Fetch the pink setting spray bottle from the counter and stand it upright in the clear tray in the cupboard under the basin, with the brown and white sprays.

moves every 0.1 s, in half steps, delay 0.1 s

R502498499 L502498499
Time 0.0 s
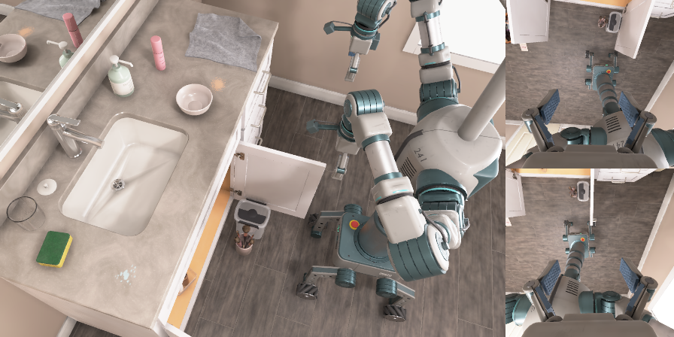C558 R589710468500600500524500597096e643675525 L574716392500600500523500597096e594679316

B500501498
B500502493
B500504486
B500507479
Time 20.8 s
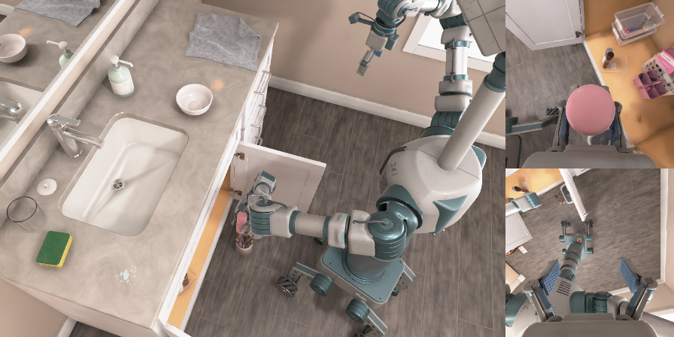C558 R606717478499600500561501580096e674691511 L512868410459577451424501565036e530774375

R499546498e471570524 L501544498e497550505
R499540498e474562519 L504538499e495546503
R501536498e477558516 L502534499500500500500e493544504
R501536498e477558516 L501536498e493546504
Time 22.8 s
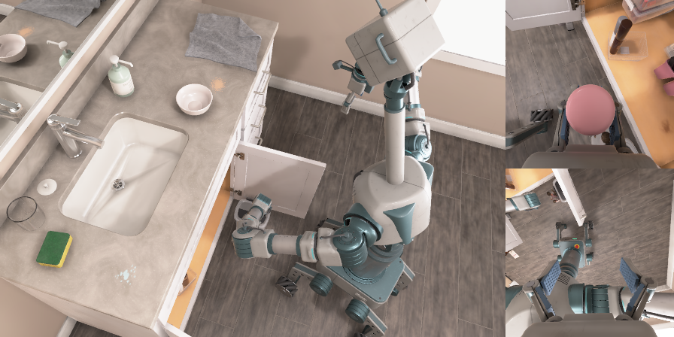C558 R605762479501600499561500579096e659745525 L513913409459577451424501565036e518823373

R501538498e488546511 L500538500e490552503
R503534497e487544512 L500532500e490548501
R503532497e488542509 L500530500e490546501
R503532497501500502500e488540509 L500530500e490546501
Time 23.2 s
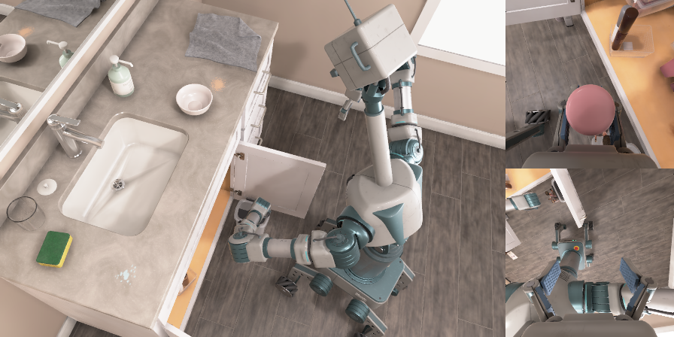C558 R605771479501600499561500579096e657754527 L513922409459577451424501565036e516834373

R503528497e488540509 L498526501e488544501
R505520495e487534505 L497516503501500502500e487540497
R505510495e488522503 L499508502e491528498
R503500495502500501500 L498500501501500502500
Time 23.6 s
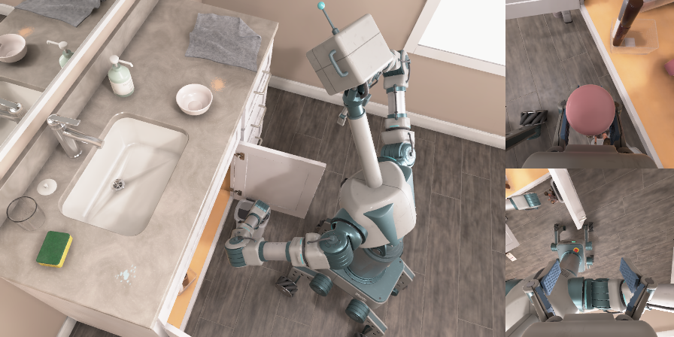C558 R606778478500600499561501579096e655761528 L512928410459577451424501565036e513843372

L498494501
R503498497
hold
hold
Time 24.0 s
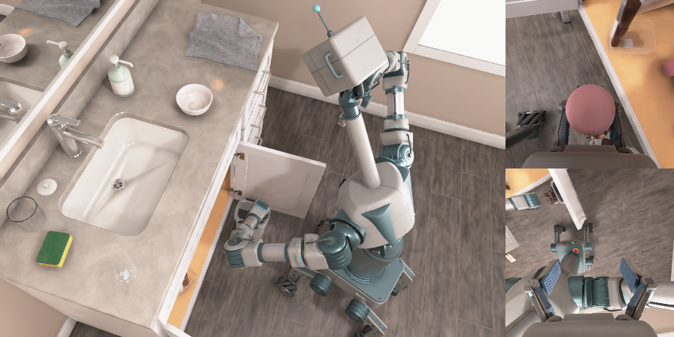C558 R607778478499600500561500580096e655762528 L512928410458576451424500565036e512844372

hold
B506503492
B514507480
B517510475
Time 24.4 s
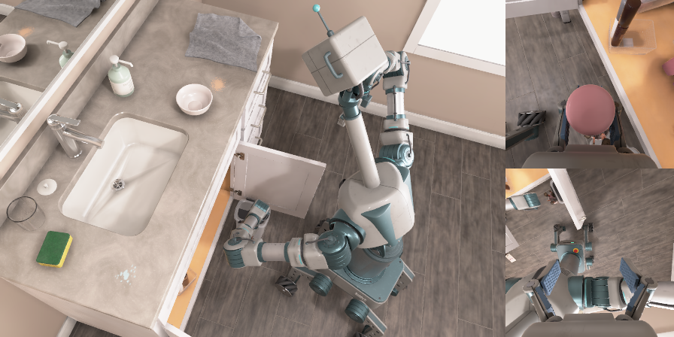C558 R607778478499600500561500579096e655762528 L511928411457576452425500566036e511844373

B512507482
R502496493500500500500 L501496498
hold
hold
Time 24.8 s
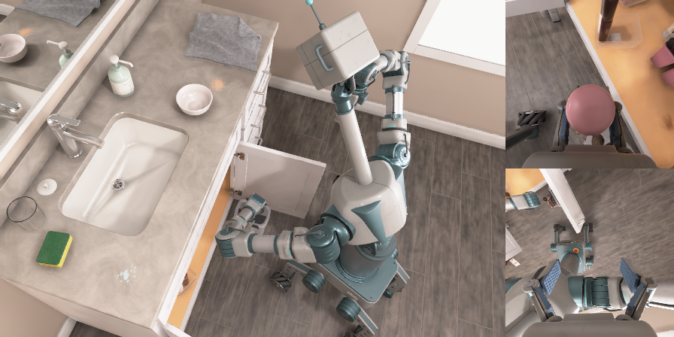C558 R605778481500600500565500576096e657762528 L507928419456577454428500569036e504844381

hold
hold
hold
L481498492500506500500
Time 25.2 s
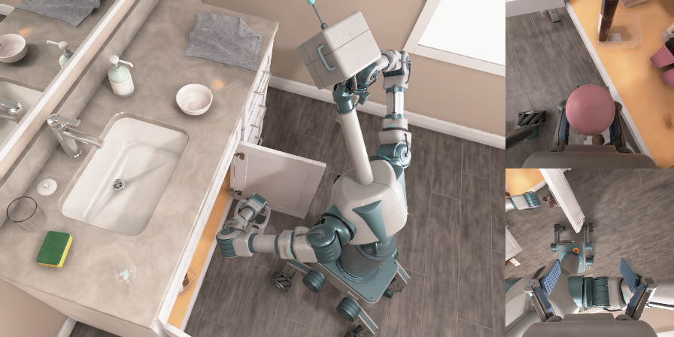C558 R605778482499600500565501576096e657762529 L507928419455576454428500569036e505844381

L461502485500512500500
L444506477500518500500
L433508472500524500500
L420508469502526499500
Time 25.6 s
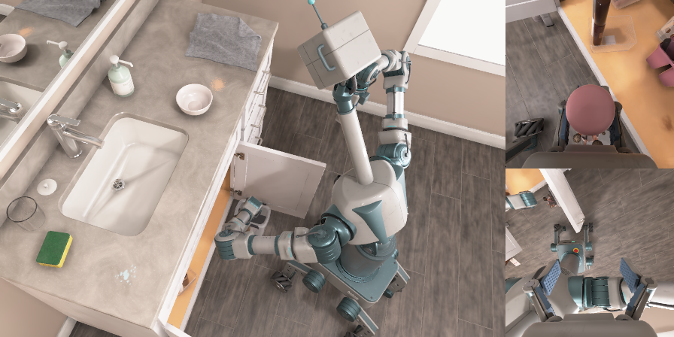C558 R605778482499600500565501576096e657762529 L499929417452576457434500575036e503842378

L411508468502528499500
L408508464500528500500
L408508466500528500500
L408508466502526499500
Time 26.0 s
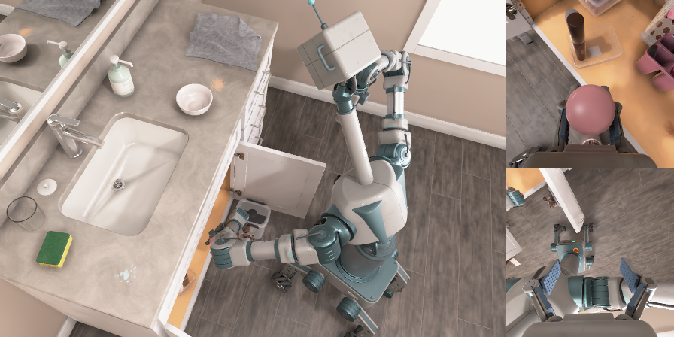C558 R605778482499600500565501576096e657762529 L480932410444576468451500587036e500837368

L408508466502526499500
L407506469500524500500
L407504471500522500500
L407502471502518499500
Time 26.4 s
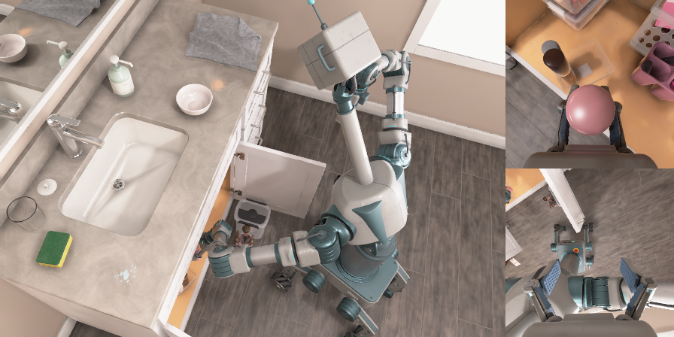C558 R605778481499600500565501576096e657762529 L459935403439577479468501595036e499833360

L412504473502514499500e500502506
L426520478501510502500
L445536486501506502500
L471550493
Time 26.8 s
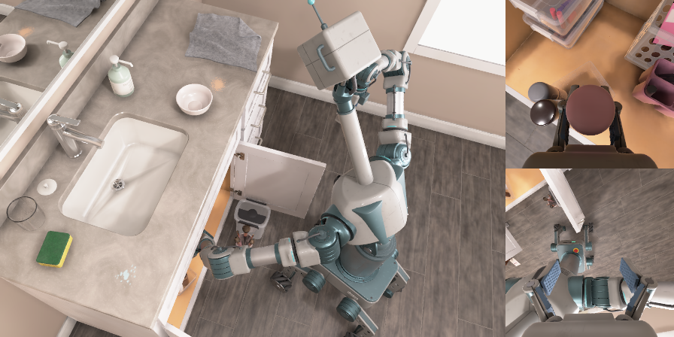C558 R605778481499600500565501576096e657762529 L439938397437577486479500598036e499834360

L491552498
L502550499
L504544501
L504536501
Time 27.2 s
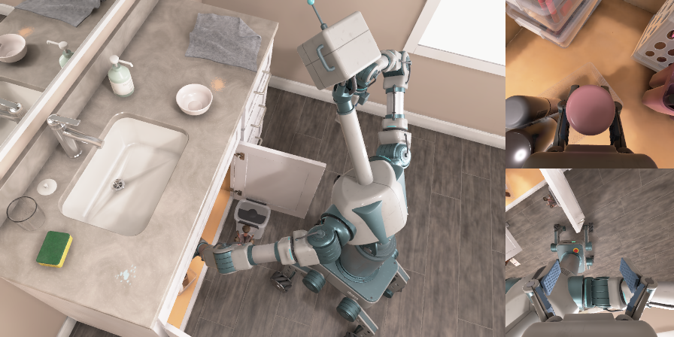C558 R605778481499600500565500576096e657762529 L435950396437577487480500598036e504844367

L506530500
L504520501
L504512501
hold
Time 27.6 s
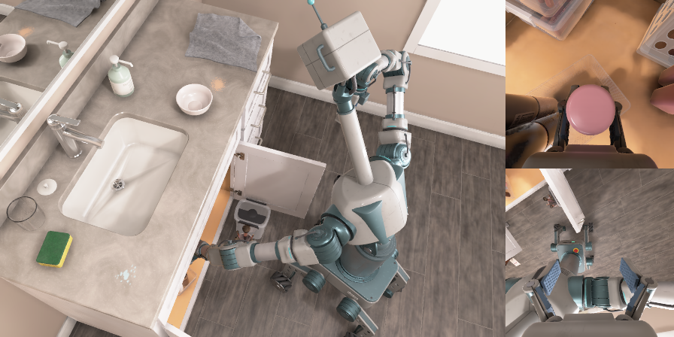C558 R605778481499600500565501576096e657762529 L435957396437576487480500598036e508852372

hold
hold
hold
L506504500
L506500500500500500516
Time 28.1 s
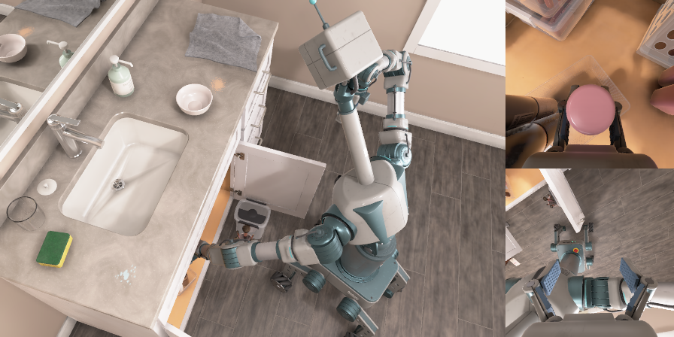C558 R606778482499600500565501576096e657762529 L435957396437576487480500598036e509853373

hold
hold
hold
L506492498
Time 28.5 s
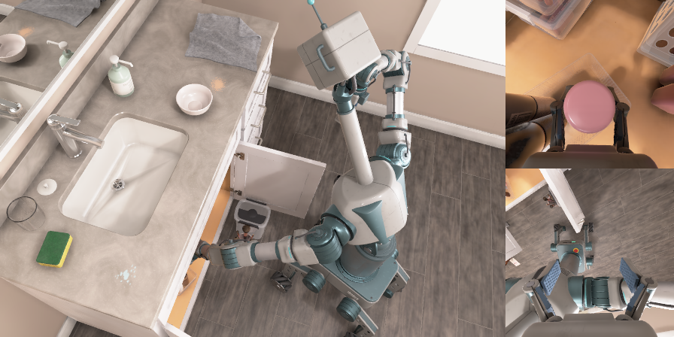C558 R605778482500600500565501576096e657762529 L435958396437576487480500598052e509853373

L515484500
L524470506
L538458513
L552452517
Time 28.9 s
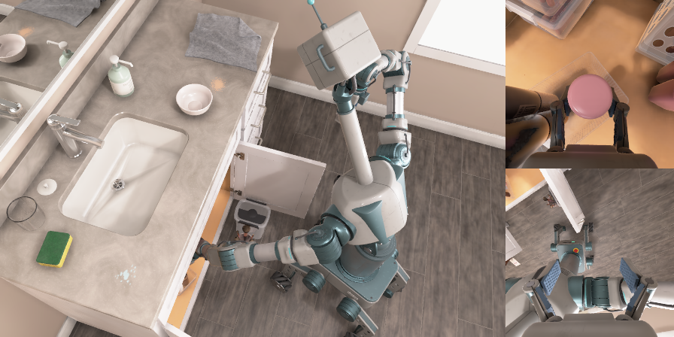C558 R605778481500600500565500576096e657762529 L438955397437576487480500598052e506849369

L567448526
L577446534
L581448539e487470497
L582452543500500500522e489478507
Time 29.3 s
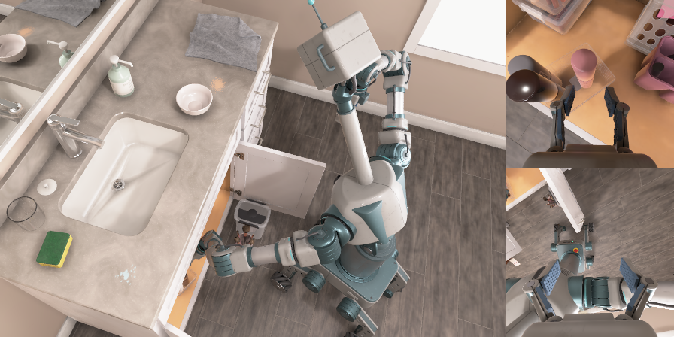C558 R605778481500600500565500576096e657762529 L452945402437576487480500598052e501839362

L579458541e495488512
L574464538500498500540e499494519
L567470534500498500527
L558474530
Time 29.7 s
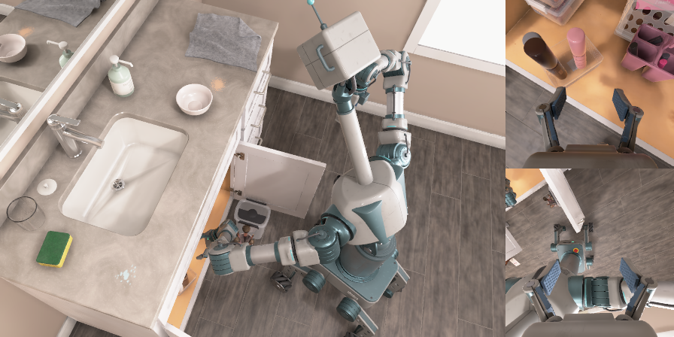C558 R605778481499600500565500576096e657762529 L469936411437576487480500598087e499835363

L546480525
L534484520
L519490509
hold
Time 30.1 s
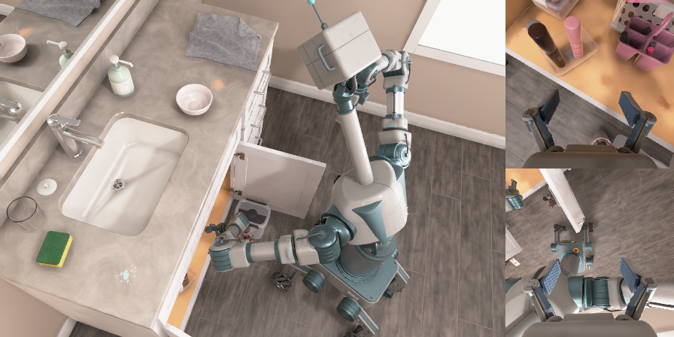C558 R605778482500600500565501576096e657762529 L479932416437576487480500598096e499835366

hold
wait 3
L501496502
L503496503
hold
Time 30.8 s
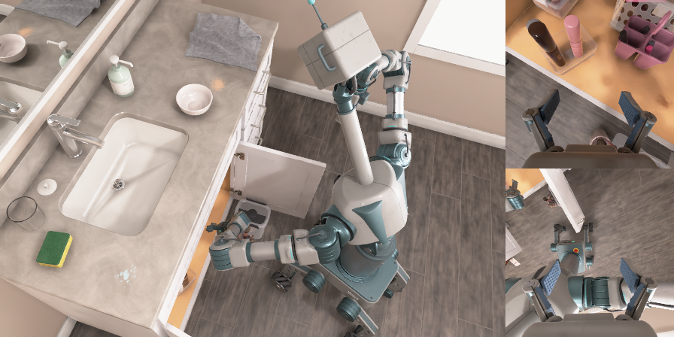C558 R605778482499600500565501576096e657762529 L480932417437576487480500598096e500835367

hold
hold
hold
hold
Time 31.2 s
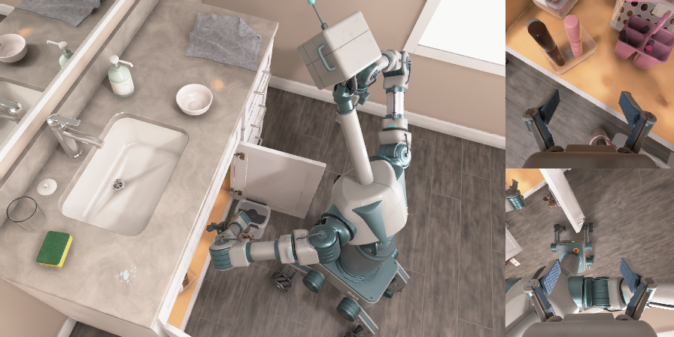C558 R605778482499600500565501576096e657762529 L480932417437576487480500598096e500835367

hold
hold
hold
hold
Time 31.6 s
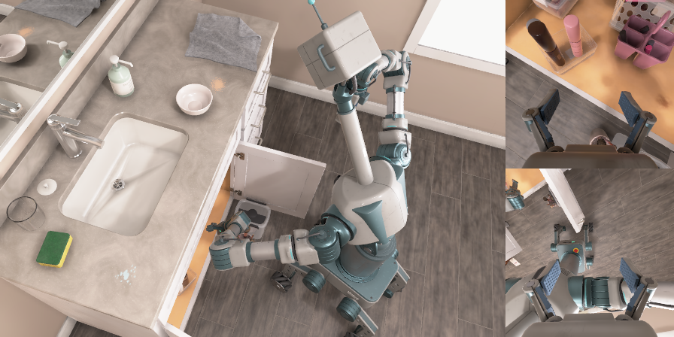C558 R605778482499600500565501576096e657762529 L480932417437576487480500598096e500835367

done
